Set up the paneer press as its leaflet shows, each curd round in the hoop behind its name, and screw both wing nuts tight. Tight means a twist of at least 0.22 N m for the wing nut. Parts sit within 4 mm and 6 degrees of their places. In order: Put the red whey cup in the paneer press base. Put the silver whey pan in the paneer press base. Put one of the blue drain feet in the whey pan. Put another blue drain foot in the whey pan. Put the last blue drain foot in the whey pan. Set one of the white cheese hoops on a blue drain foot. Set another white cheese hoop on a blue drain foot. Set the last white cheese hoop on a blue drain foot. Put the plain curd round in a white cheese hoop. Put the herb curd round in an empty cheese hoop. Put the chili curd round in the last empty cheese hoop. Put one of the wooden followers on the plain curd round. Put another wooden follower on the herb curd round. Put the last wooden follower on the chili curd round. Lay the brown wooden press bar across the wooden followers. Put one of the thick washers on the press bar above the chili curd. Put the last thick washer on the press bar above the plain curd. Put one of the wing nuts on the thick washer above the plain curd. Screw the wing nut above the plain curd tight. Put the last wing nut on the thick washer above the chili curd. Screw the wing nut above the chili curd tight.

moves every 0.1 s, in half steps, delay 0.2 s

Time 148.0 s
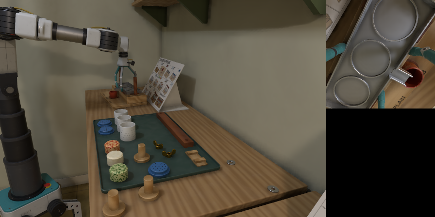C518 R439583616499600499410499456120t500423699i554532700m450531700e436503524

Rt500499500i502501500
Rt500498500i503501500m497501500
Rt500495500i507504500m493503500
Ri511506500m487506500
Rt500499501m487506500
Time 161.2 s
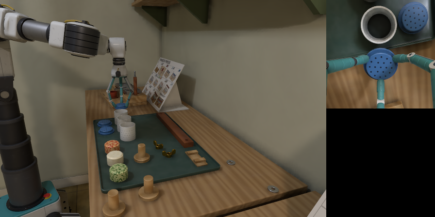C518 R449583524500600500408500540051t500469699i528516699m472516699e438500434

hold
B500501500
B503509500
B508523500
B513537500
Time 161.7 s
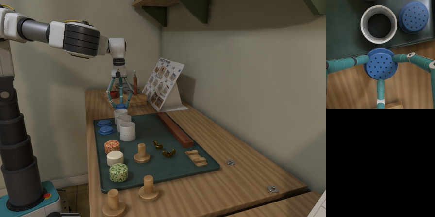C518 R449583524500600500408500540051t500469699i528516699m472516699e437501434

B517547500
B518549500
R494496505498500499500 B516544499
B511531500
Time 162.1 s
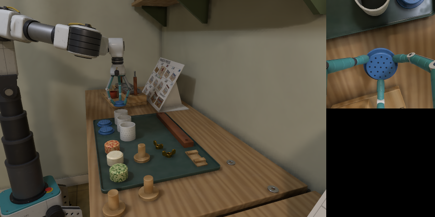C518 R444583541500600501408499540051t500469699i528516699m472516699e433501449

B506515500
Rm517488495
hold
hold
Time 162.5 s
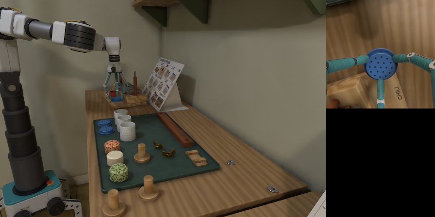C518 R438583555501600499408501540051t500469699i528516699m472516699e428501462

hold
hold
hold
Ri483488495m517489495
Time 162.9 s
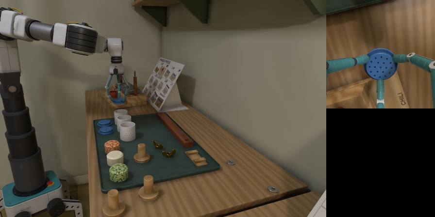C518 R441584551499600500408499540051t500468699i528516699m472516699e428500461

hold
hold
hold
R497484508
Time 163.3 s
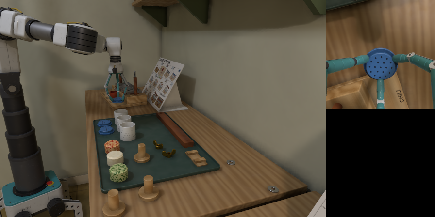C518 R440583553500600500408500540051t500468699i528516699m472516699e428501462

R495468524
R494454560
R493450593
R491452621
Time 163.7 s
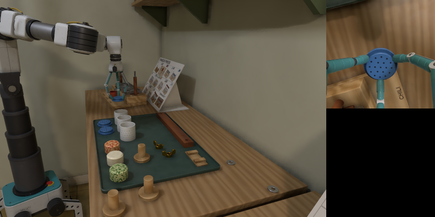C518 R440580554500600500408500540051t500468699i528516699m472516699e428500463

R490458635
R488466641
R487472643e516496634
R487476643e508492638
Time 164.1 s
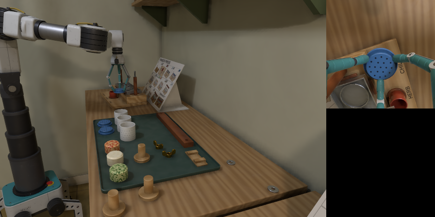C518 R439573574500600500408500540051t500468699i528516699m472516699e434500480

R487476643
R487480643
R490482642
R490488642
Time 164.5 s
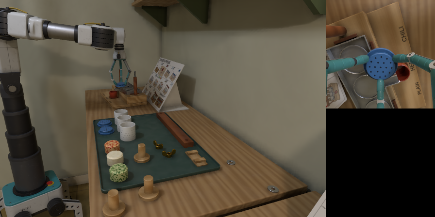C518 R437570598499600499408500540051t500468699i528516699m472516699e435499504

R490498642
R489518634
R490538618
R491550582e461516580
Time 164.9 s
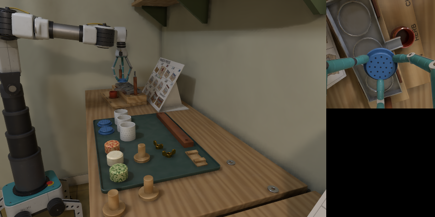C518 R436568623499600499408500540051t500468699i528516699m472516699e431499528

R495548545
R498532516502502497500
R499516502
hold
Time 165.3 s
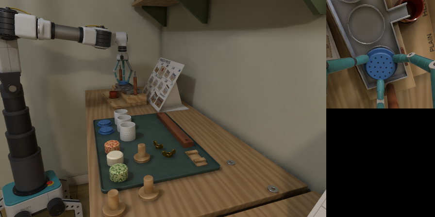C518 R435576636500600499408500540051t500468699i528516699m472516699e423501544

hold
hold
hold
hold
hold
